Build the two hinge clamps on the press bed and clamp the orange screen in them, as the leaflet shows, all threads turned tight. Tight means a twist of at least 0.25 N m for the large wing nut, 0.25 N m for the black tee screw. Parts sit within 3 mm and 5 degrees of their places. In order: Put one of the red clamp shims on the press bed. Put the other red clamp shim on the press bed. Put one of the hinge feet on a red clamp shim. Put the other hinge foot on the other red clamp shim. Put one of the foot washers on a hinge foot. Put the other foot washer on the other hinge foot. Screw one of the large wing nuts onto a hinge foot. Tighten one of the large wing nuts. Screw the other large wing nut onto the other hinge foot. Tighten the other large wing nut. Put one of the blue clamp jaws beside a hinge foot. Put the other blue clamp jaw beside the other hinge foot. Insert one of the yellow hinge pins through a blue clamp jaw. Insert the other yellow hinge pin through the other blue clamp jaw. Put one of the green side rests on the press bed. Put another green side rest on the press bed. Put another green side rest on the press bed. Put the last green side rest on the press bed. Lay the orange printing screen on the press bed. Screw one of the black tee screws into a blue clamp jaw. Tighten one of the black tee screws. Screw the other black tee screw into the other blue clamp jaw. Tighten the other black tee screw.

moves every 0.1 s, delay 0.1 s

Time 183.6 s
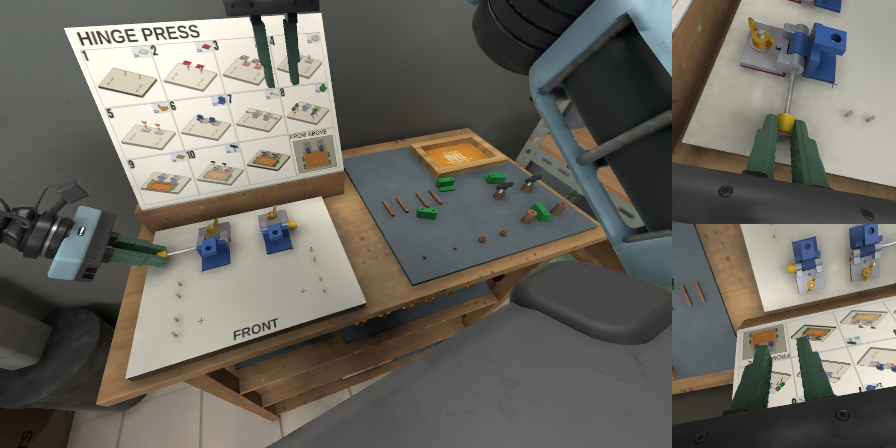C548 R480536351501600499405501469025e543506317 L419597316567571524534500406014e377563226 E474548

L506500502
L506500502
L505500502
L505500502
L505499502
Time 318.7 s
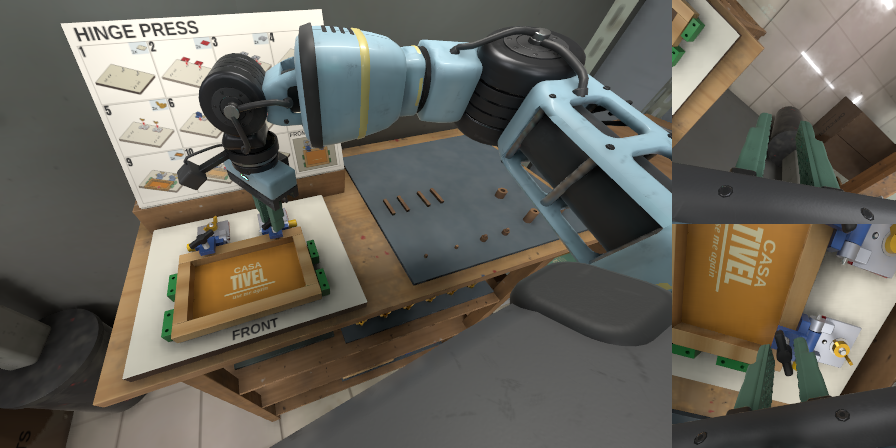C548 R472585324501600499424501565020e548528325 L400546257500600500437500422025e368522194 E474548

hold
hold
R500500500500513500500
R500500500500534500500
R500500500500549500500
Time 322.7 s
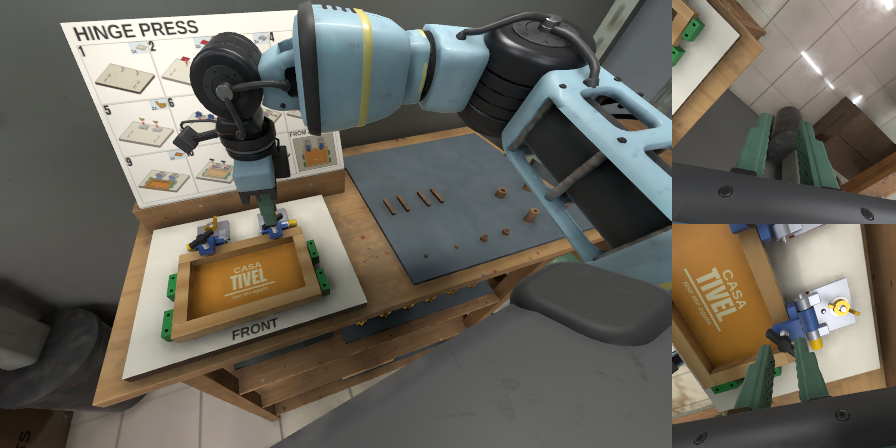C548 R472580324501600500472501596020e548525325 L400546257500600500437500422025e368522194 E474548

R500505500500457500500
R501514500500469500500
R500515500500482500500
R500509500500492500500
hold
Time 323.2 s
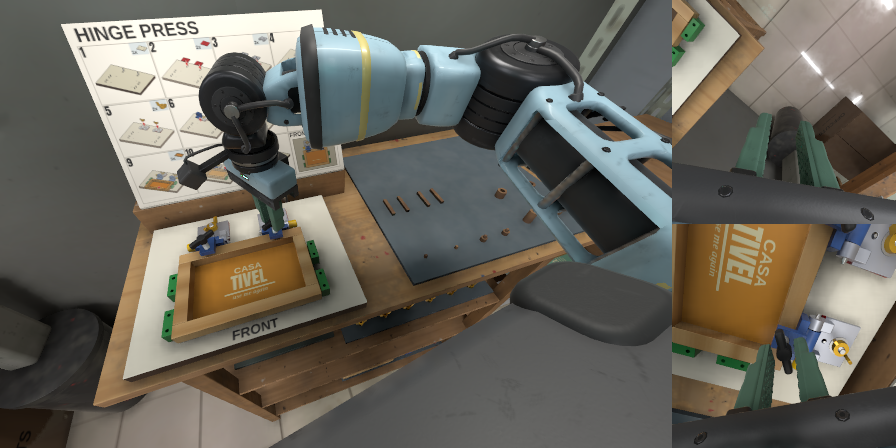C548 R472585325501600500423501564020e548529325 L400546257500600500437500422025e368523194 E474548

hold
hold
R500500500500500500480
hold
hold
hold
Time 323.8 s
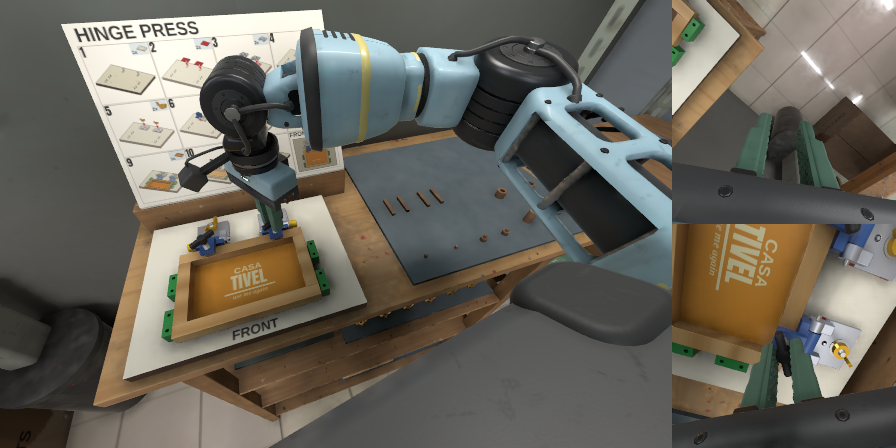C548 R472585324500600500423501564012e548530326 L400546257500600500437500422025e368523194 E474548

R500500500500513500500
R500500500500534500500e500494499 Le500500499
R500500500500549500500
R500500500500554500500
R500500500500555500500
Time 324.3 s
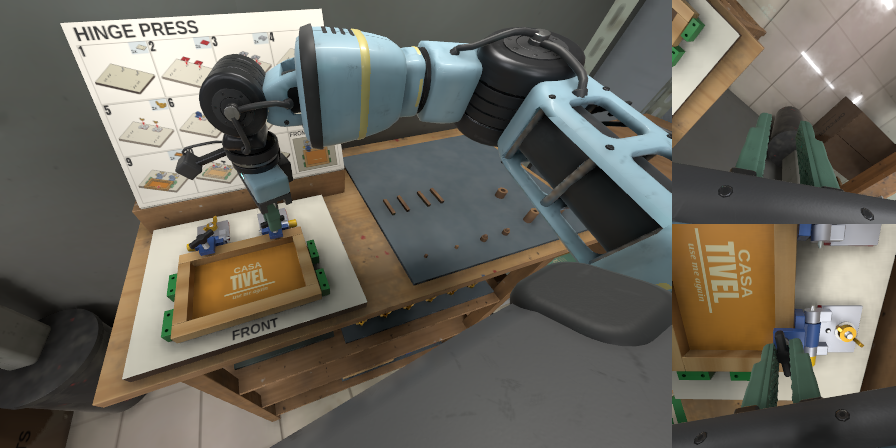C548 R472585324500600500456500590012e548528325 L400546257500600500437500422025e368522194 E474548

R500500500500555500500
R500500500500555500500e498491498
R500500500500554500500
R500500500500555500500
R500500500500555500500
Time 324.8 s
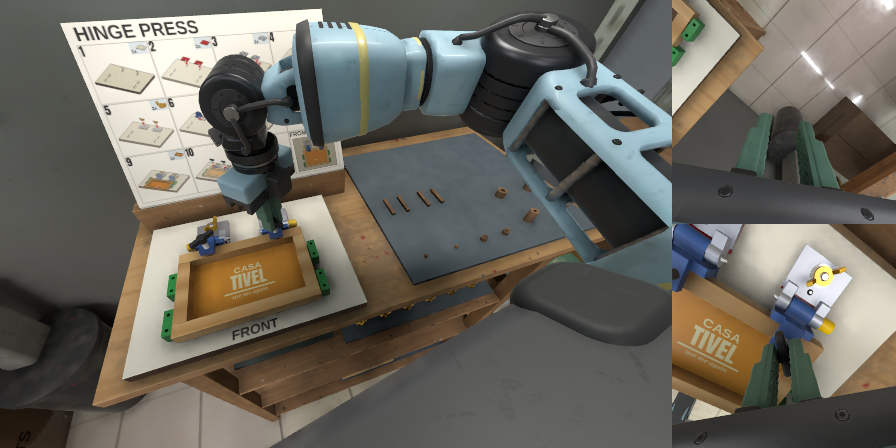C548 R472585324500600500553500585012e548525325 L400546257500600500437500422025e368522194 E474548

R500500500500555500500
R500500501500555500500
R500500501500555500500e497490497
R500500501500555500500
R500500501500555500500
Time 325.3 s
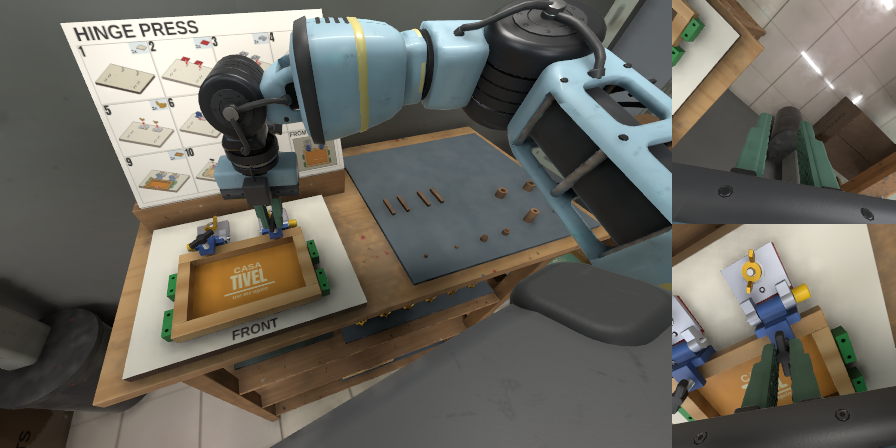C548 R472585324501600500600499499012e548521324 L400546257500600500437500422025e368522194 E474548

R500500501500554500500
R500500501500542500510
R500500500500521500508
R500500500500506500500
hold
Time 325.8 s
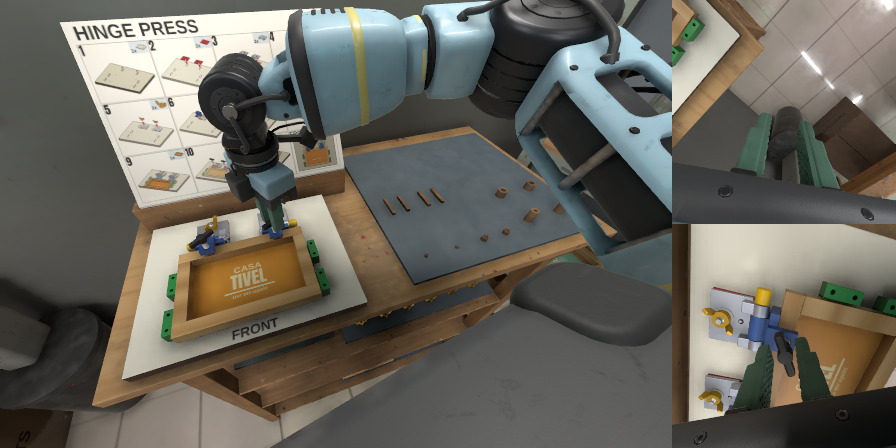C548 R472585325501600499570499428022e548518323 L400546257500600500437500422025e368522194 E474548

R500495500500495500500
R500486499500487500500
R500484500500476500500
R500491500500463500500
R500499500500454500500
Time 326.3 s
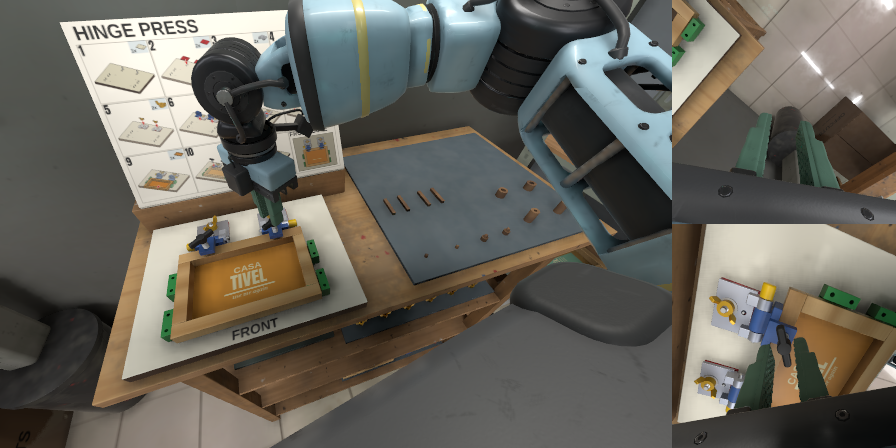C548 R472580324501600500582499442020e548517322 L400546257500600500437500422025e368522194 E474548

R500501500500451500500e499506502
R500501500500451500500
R500499500500450500500
R500500500500450500500
R500500500500451500500e500504501
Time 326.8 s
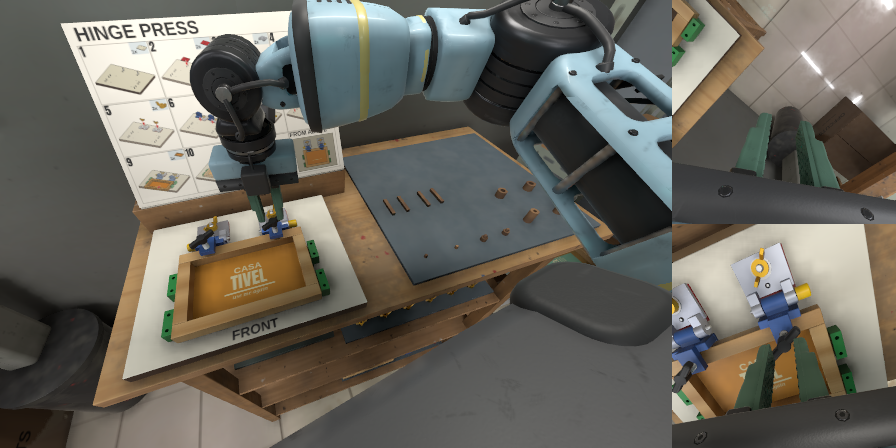C548 R472581324501600500596499527020e548521324 L400546257500600500437500422025e368522194 E474548

R500501500500451500500
R500500500500451501500
R500500500500451500500
R500500500500451500500
R500500499500450500500e501504501
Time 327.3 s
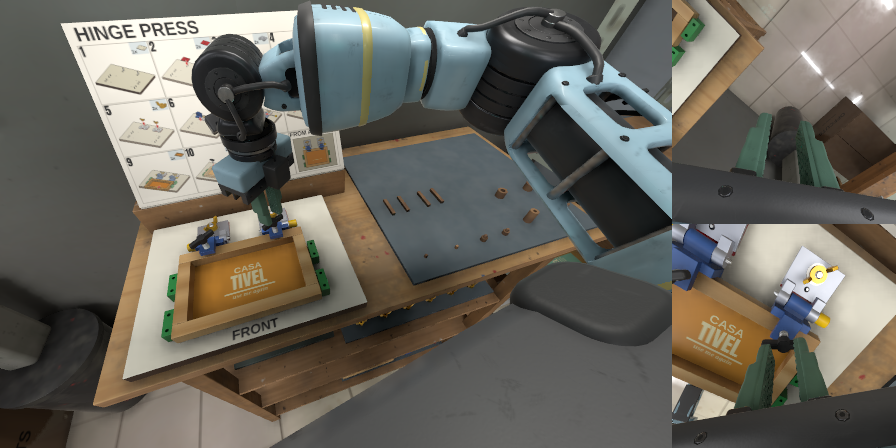C548 R472580325501600500538500593020e548524324 L400546257500600500437500422025e368522194 E474548

R500500500500451500500
R500500500500451500500
R500501500500450500500
R500505500500457500500
R500513500500469500500
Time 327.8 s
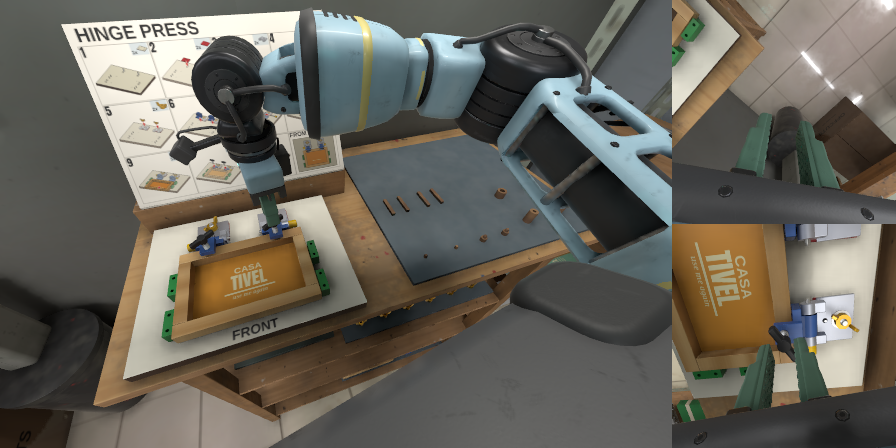C548 R472581325501600500449500586020e548528325 L400546257500600500437500422025e368522194 E474548

R500515500500482500500
R500509500
hold
hold
R500500500500500500480
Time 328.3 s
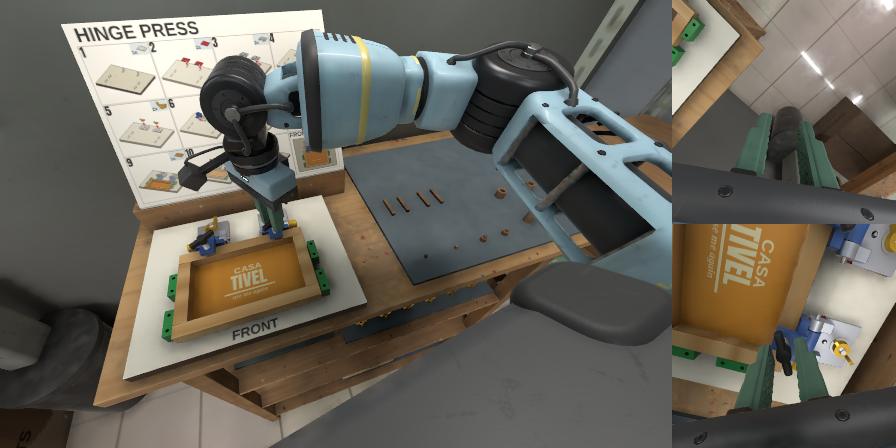C548 R472585325500600500425500566020e548531326 L400546257500600500437500422025e368522194 E474548

hold
hold
hold
R500500500500504500500e500495500
R500500500500522500500
